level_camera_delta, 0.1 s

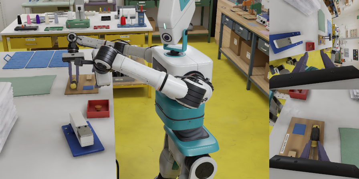R -370 759 1925, 4 87 -49, -100 1 -8, 26. L -157 495 1277, -23 58 78, -16 -81 56, 55. Base. Camera 791, -1 39 92, 100 1 0

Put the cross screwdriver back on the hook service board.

R500503500500500500483 L500500500500500500500 B500500500
